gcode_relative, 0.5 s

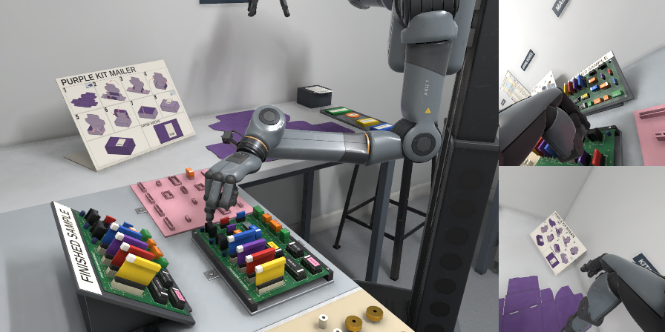R 508 -196 1239, 0 0 -100, 100 0 0, 96, tips 17 -13 122, 29 106 123, 6 107 125, -18 107 121. L 424 560 922, 12 39 -91, -22 -88 -41, 0, tips 23 -44 81, 24 -48 124, 6 -44 75, -13 -40 67. Base. Camera 159 1225 1342, 26 -88 -41, -96 -28 0

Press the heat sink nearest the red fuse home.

T2 G91 G1 X0.4 Y-1.1 Z-7.0 A0.0 B0.0 C0.2 S0.0
